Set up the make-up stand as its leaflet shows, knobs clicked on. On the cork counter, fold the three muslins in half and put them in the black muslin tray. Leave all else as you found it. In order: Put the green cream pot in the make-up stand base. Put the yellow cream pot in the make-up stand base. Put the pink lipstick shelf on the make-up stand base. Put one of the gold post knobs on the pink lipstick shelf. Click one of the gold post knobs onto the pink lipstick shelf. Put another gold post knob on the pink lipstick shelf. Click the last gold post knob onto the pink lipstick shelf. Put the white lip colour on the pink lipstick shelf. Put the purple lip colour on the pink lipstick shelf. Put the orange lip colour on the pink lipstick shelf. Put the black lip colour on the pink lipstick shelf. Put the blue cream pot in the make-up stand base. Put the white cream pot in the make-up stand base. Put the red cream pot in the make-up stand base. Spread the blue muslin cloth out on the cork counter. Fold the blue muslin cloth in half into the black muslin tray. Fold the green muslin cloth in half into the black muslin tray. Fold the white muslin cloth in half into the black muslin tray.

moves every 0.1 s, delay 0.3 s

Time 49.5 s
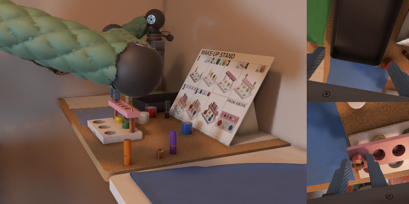C513 R466558551500600500540500408030e489516428 L501543619500600500539500408110e389536651

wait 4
R500498499
R500497499
hold
hold
R499496499500500500517
hold
R499497500
hold
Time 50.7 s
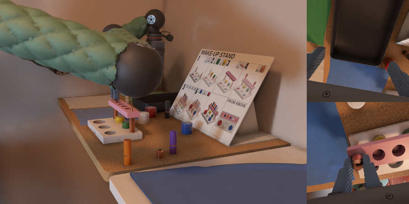C513 R466559551500600500539500408018e489516428 L501543619500600500539500408110e389536652

hold
hold
R499489499
R500478497
R504475490
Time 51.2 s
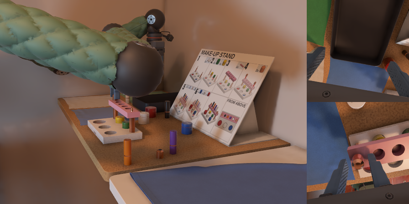C513 R466558551500600500539500408035e489515428 L501543619500600500539500408110e389536651

R507480481
R513488470
R517495462500500500503
R519500458
R519500458
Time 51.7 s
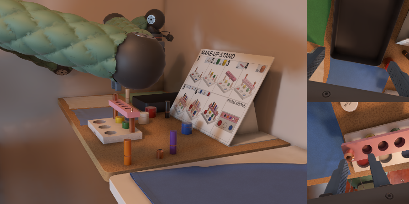C513 R468549546500600500540500408035e490511424 L501543619500600500539500408110e389536651

R519500459
R518500459
R518500460
R518500460
R519500459
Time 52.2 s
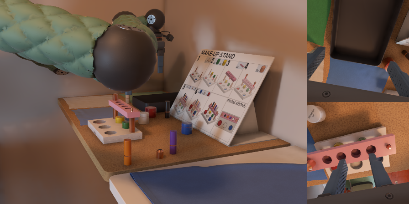C513 R479549524500600501540501408038e485507401 L501543619500600500540500408110e389536652

R518500460
R518502460
R518505461
R519507462
R519509461
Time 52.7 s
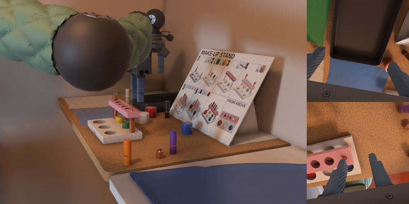C513 R490550502500600501540501408038e476503379 L501543619500600500539500408110e389536651

R519510461
R518510464
R516514468
R513520473
R506529485
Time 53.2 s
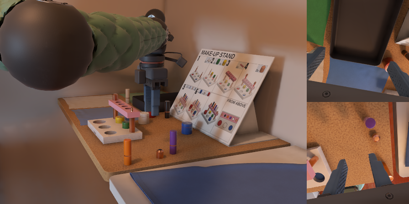C513 R501555481499600501540501408038e465499361 L501543619500600500540500408110e389536651

R502537494
R499538500e504512508
R499536501
R499526501
R498519500
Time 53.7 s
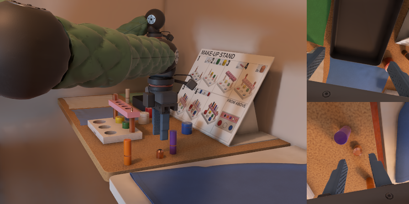C513 R506571472499600500540501408038e459501355 L501543619500600500540500408110e389536652

R498508500
R499501501
hold
hold
hold
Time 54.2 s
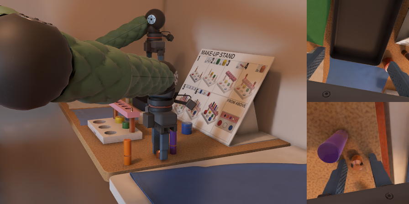C513 R506582472500600500540500408038e459504356 L501543619500600500539500408110e389536652

hold
hold
R498498501
hold
R499498501
hold
hold
R499498500500500499461
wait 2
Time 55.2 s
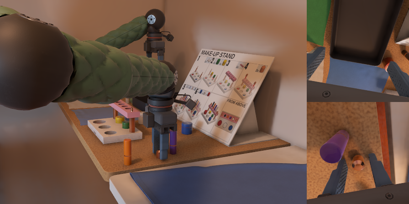C513 R506582472500600500540500408038e459505356 L501543619500600500539500408110e389536652

hold
hold
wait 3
R498489501
R498478501
R498468502
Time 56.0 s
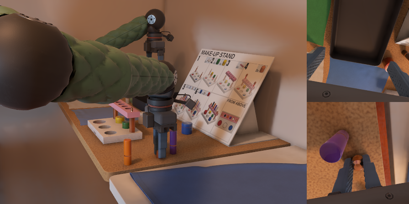C513 R506582472500600500540500408018e459504356 L501543619500600500539500408110e389536652

R498461503
R494463509
R490465516
R486470523
R484474527
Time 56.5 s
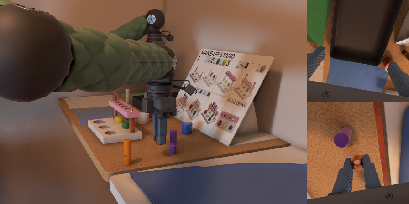C513 R505570473501600501540500408018e459501355 L501543619500600500539500408110e389536652

R482476531
R481477531e521501528
R481482532
R480488534
R479494537
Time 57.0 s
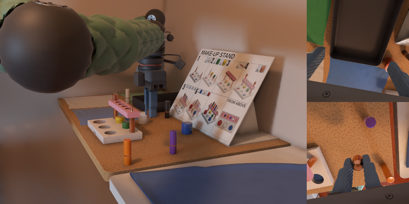C513 R498555485501600500540500408018e465500362 L501543619500600500540500408110e389536652

R479497538
R481501534
R485504526
R490508516
R495509507
